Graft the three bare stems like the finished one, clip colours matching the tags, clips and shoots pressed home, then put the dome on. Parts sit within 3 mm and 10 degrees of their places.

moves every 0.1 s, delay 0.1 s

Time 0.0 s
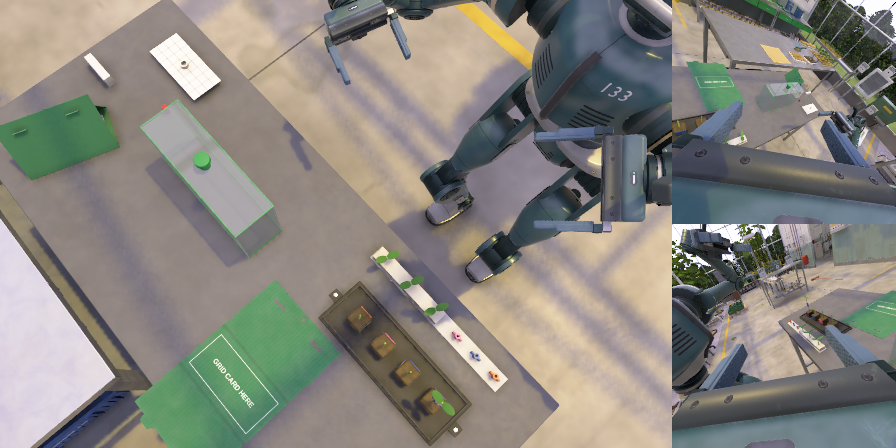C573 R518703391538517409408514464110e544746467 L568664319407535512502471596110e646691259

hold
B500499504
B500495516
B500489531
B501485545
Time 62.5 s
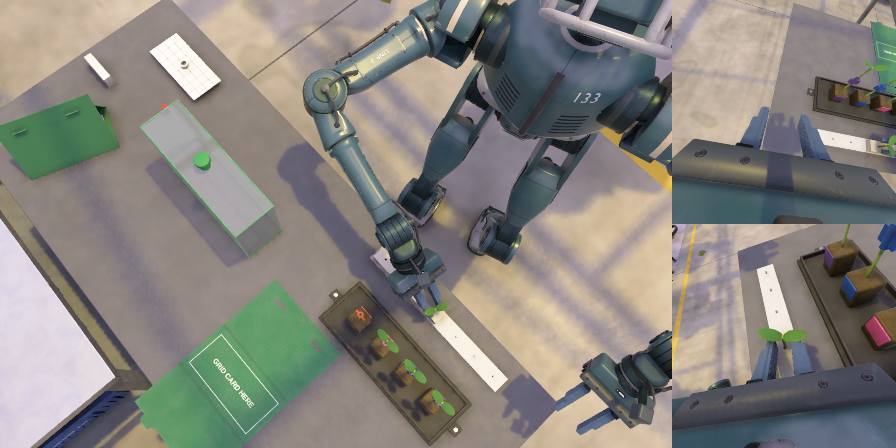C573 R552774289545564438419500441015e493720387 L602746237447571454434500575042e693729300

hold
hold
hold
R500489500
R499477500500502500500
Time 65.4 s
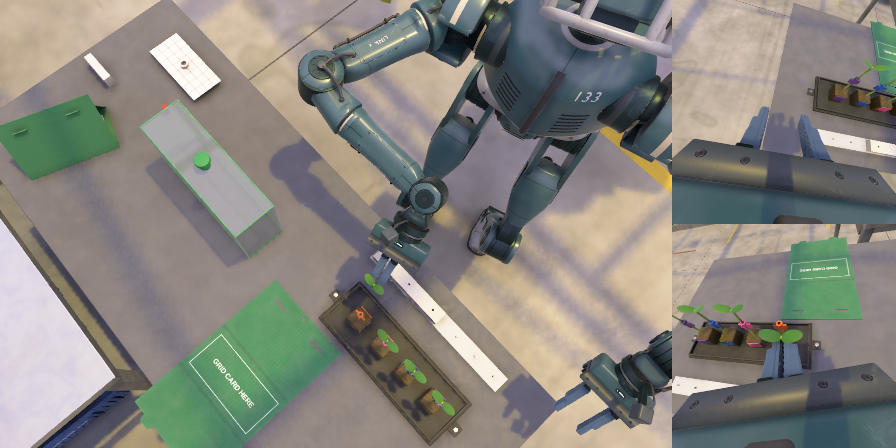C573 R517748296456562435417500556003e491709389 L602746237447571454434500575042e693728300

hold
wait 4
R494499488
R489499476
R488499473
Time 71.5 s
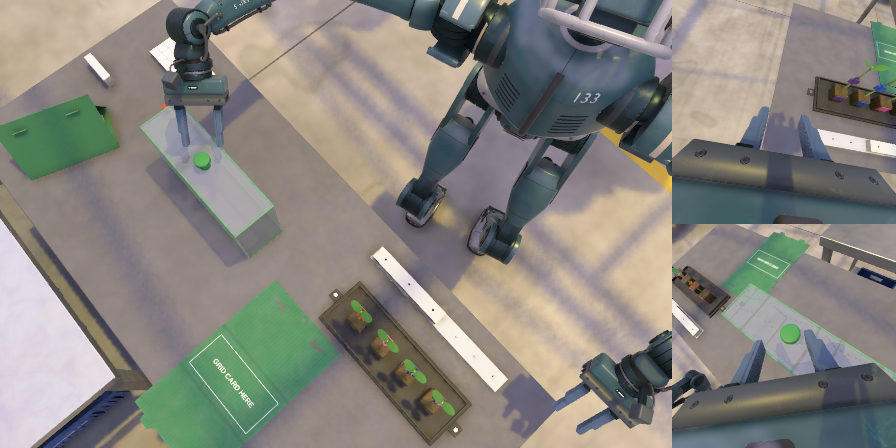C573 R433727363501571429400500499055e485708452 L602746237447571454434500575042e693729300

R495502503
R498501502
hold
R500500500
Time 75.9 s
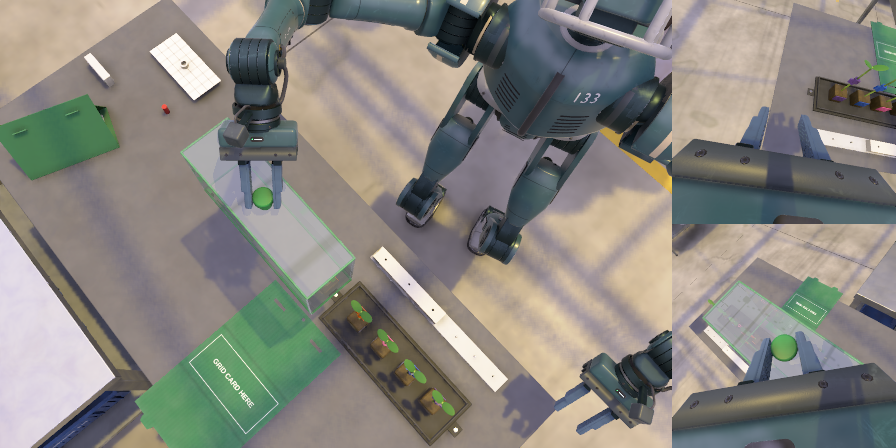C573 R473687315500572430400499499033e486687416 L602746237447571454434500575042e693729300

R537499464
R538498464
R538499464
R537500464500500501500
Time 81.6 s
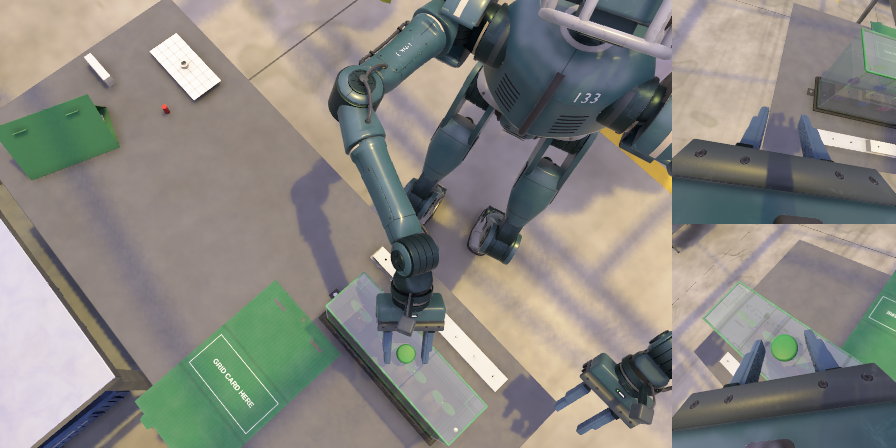C573 R531734261501572430400501499056e507696371 L602746237447571454434500575042e693729300

R500485514
R500476521
R500471524
R500469525501500500500
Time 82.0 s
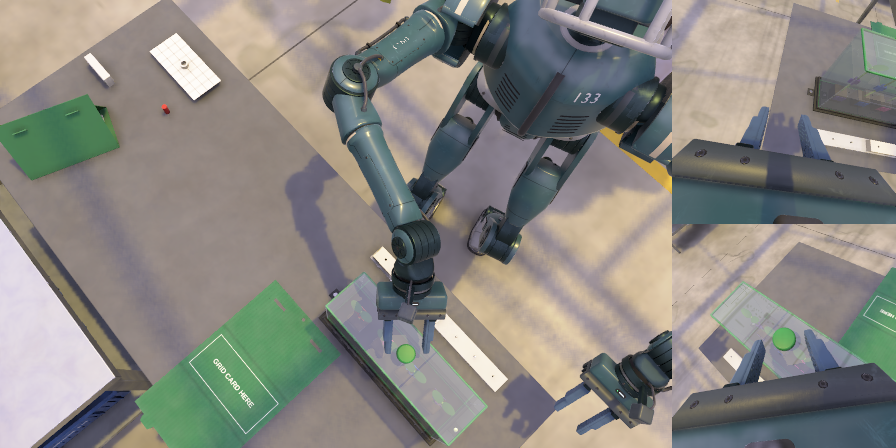C573 R531728267501571430400500499056e504692376 L602746237447571454434500575042e693729300

R500470525
R500474522
R500480517
R500489510
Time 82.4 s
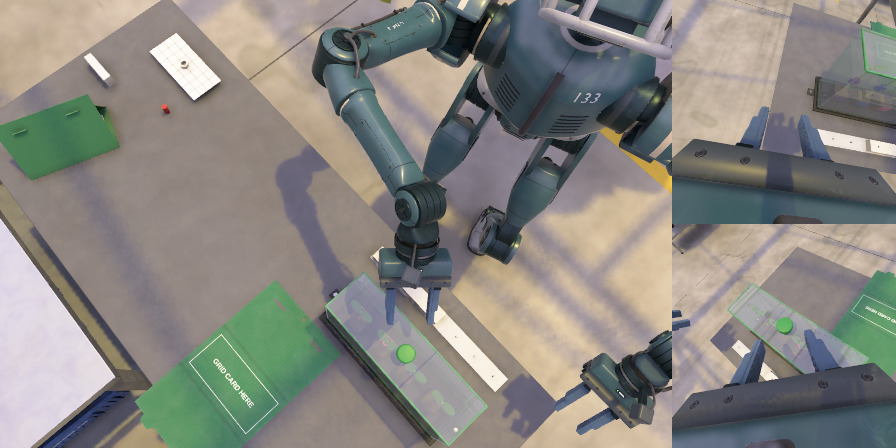C573 R531715278501572430400500499056e500685384 L602745237447571454434500575042e693729300

hold
hold
hold
hold
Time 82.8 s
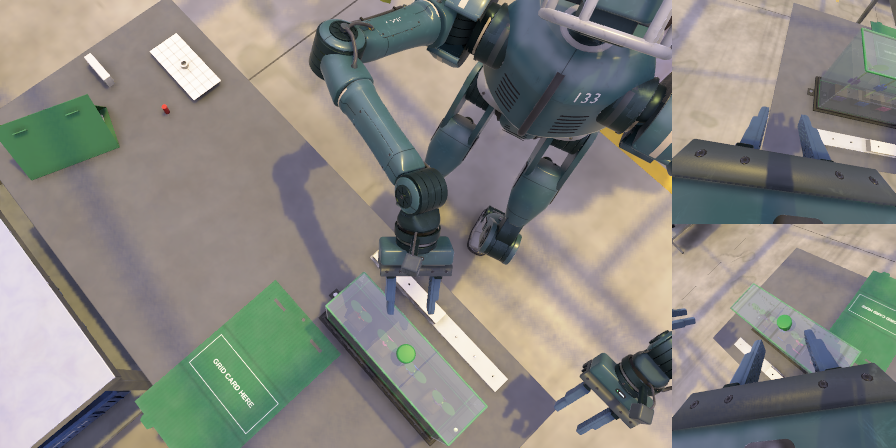C573 R531712280501572431400500499056e499684386 L602746237447571454434500575042e693729300

hold
hold
hold
hold
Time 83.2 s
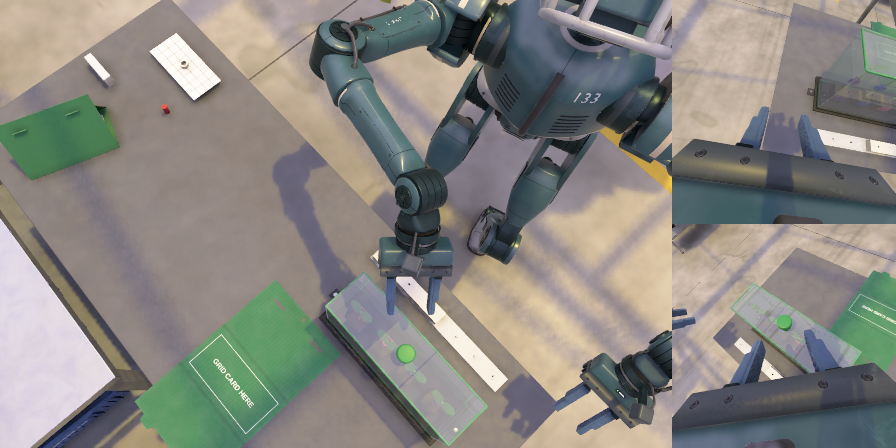C573 R531712280501572431400500499056e499684386 L602746237447571454434500575042e693729300

hold
hold
hold
hold
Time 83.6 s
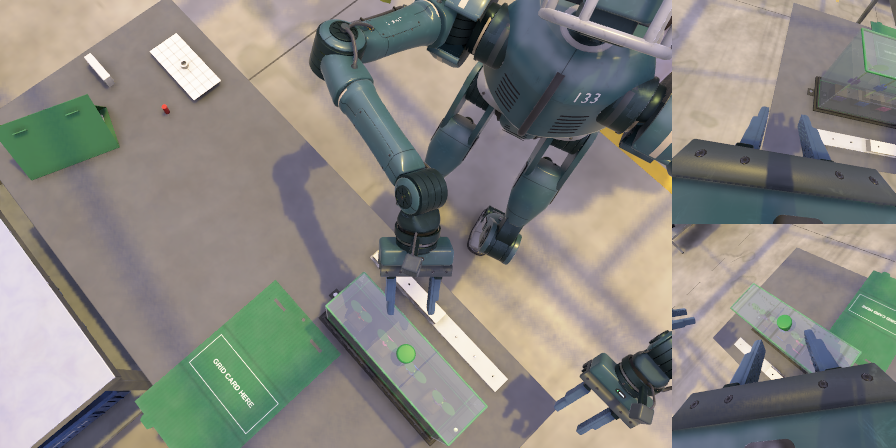C573 R531712280501572431400500499056e499684386 L602746237447571454434500575042e693729300

done
